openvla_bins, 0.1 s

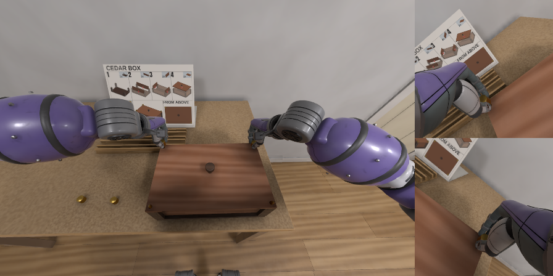R 169 18 507, 0 66 75, -11 -75 65, 11, tips 17 33 124, 21 58 124, 4 60 125, -12 55 121. L -158 15 491, 0 66 75, -6 75 -66, 11, tips 14 -34 124, 20 -60 125, 3 -61 125, -13 -55 122. Base. Head 0 49. Camera 522, 0 -66 -75

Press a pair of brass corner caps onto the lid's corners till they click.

128 128 128 128 128 128 0 128 128 128 128 128 128 128 128 128 128 128 128 128 129 129 128 128 128 1 128 128 128 128 128 128 128 128 128 128 128 128 128 128 128 128 128
